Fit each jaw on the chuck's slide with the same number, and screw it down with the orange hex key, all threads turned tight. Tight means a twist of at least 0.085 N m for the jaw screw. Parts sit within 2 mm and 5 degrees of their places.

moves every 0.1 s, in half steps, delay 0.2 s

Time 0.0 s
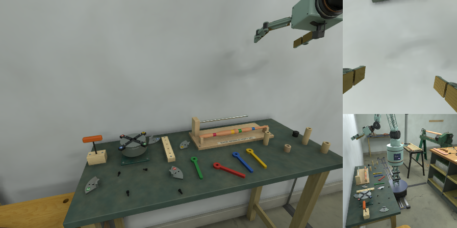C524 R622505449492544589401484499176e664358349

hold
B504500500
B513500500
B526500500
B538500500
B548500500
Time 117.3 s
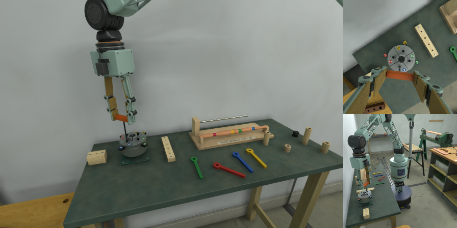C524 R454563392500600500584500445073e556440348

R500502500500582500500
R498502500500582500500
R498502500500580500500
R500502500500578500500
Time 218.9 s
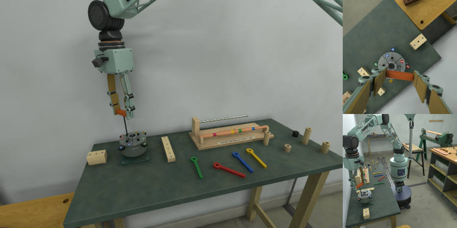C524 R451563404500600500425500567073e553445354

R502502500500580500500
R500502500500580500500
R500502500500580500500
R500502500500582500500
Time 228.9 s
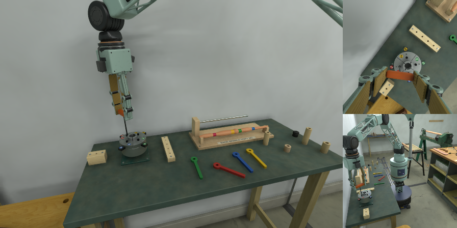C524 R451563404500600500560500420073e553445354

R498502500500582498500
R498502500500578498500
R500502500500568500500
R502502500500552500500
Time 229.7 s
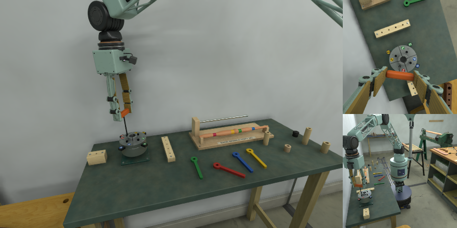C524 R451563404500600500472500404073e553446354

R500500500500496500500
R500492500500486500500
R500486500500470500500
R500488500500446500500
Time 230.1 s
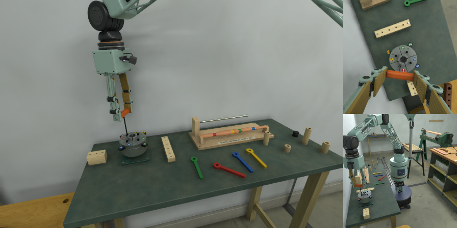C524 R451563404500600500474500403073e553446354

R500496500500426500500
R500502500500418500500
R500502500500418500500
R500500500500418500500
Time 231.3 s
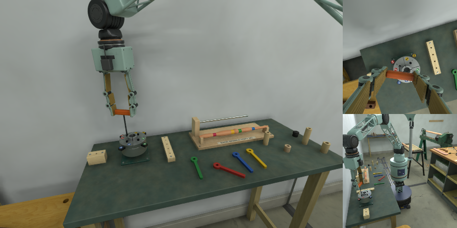C524 R451562404500600500599500485073e554445354

R500500500500418500500
R500500500500418500500
R500498500502418500500
R500500502500418500500
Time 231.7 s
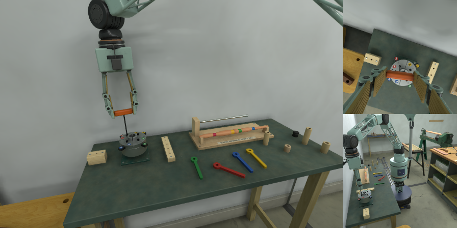C524 R451562404500600500589500545073e554445354

R500498500500418500500
R500500502500418500500
R500500500500418500500
R500500500500418500500
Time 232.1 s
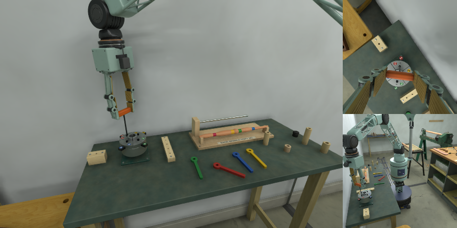C524 R451562404500600500546500589073e554445354

R500500500500418500500
R500498500500418500500
R498500500500418500500
R498500500500418500500
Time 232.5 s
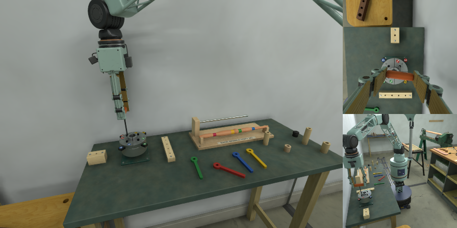C524 R451562404500600500486500599073e554445354

R500500500500418500500
R500500500500418500500
R500500500500418502500
R498500500500418502500
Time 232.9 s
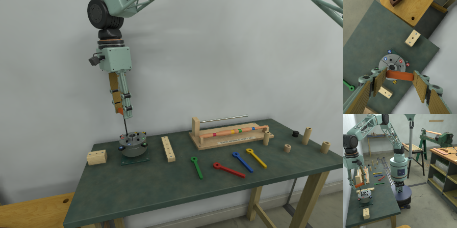C524 R451562404500600500431500572073e553446354

R500498500500418500500
R500500500500418500500
R500500500500420500500
R500502500500424500500
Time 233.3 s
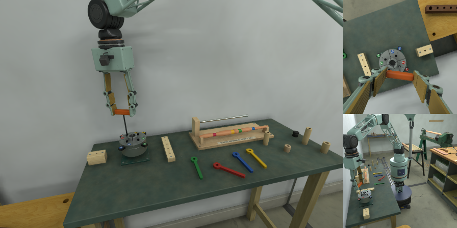C524 R451562404500600500402500518073e553445354

R498504500500432500500
R500508500500456500500
R500508500
R500506500500514500500
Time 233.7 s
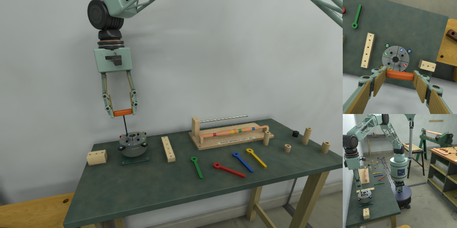C524 R451562404500600500406500466073e553446355

R500504500500538500500
R500502500500560500500
R500502500500574500500
R500502500500580500500
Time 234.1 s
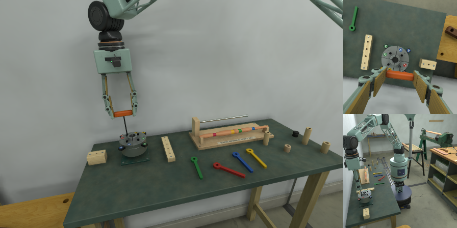C524 R451563404500600500402500481073e553446355

R500502500500582500500
R500502500500582500500
R500502500500582500500
R502502500500582500500
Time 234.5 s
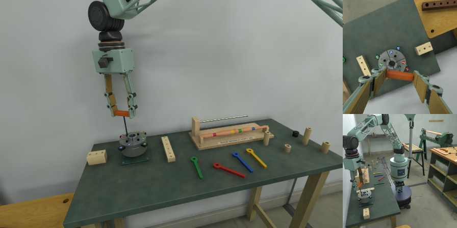C524 R451563404500600500408500540073e553446354

R502502500500580500500
R500502500498580500500
R500502500498580500500
R500502500500582500500
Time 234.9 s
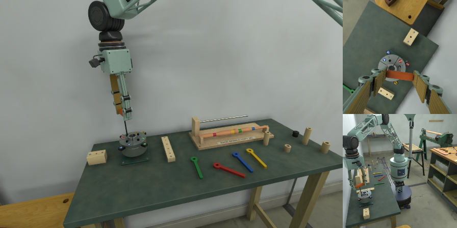C524 R451563404500600500448500586073e553445354

R500502500500582500500
R500502500500582500500
R500502500500580500500
R500502500500580500500
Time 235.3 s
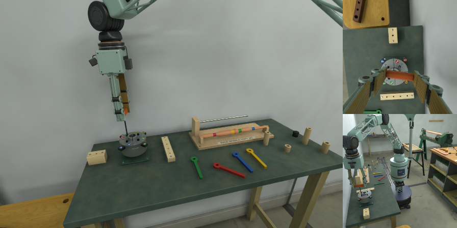C524 R451563404500600500507500600073e553446354

R500502500500582500500
R500502500500582500500
R500502500500580500500
R500502500500580500500
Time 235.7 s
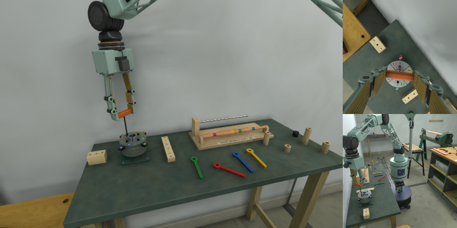C524 R451563404500600500564500577073e553446354

R500502500500582500500
R500502498500582500500
R500502498500580500500
R500502500500580500500
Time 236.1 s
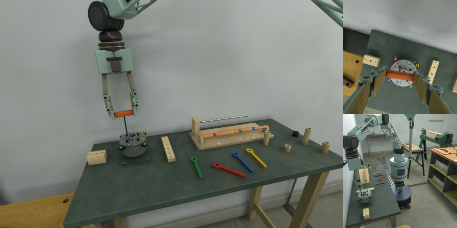C524 R451563404500600500596500527073e553446354

R500502500500582500500
R500502500500582500500
R500502500500582500500
R498502500500580500500
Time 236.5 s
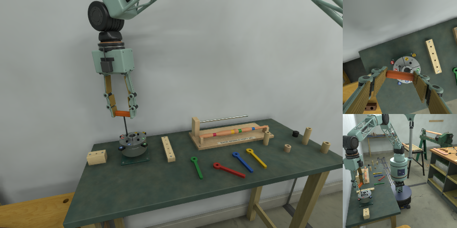C524 R451563404500600500594500466073e553446354

R498502500500580500500
R500502500500582500500
R500502500500582500500
R500502500500580500500
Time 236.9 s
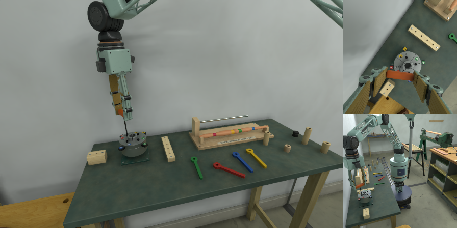C524 R451563404500600500558500418073e553446354

R498502500500580500500
R500502500500576500500
R500502502500566500500
R500502500500548500500
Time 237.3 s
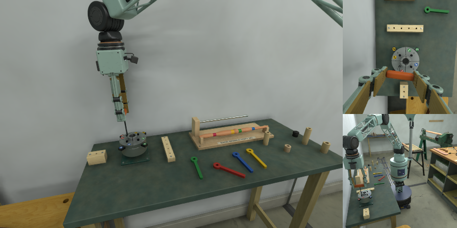C524 R451563404500600500500500400073e553446354

R500502500500524500500
hold
hold
R500494500500488500500
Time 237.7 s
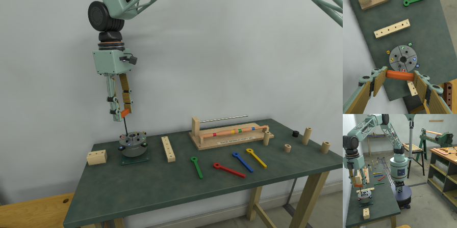C524 R451563404500600500472500404073e553445354

R500486500500472500500
R500486500500448500500
R500496500500428500500
R500502500500420500500
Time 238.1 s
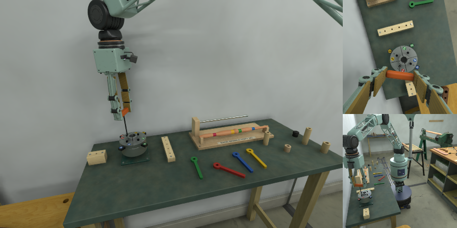C524 R451562404500600500486500401073e553445354

R500500500500418500500
R500498500500418500500
R500500500500418500500
R502500500500418500500
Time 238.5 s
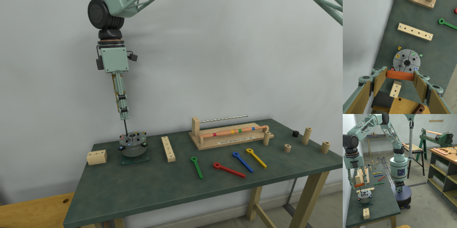C524 R451562404500600500545500411073e554445354

R502500500500418500500
R500500500500418500500
R500500500500420500500
R500500500500418500500
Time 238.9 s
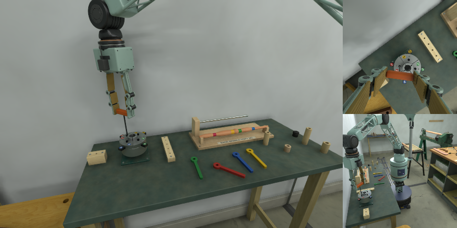C524 R451562404500600500588500453073e554445354

R500498500502418500500
R500500502502418500500
R502500500500418500500
R500500502500418500500
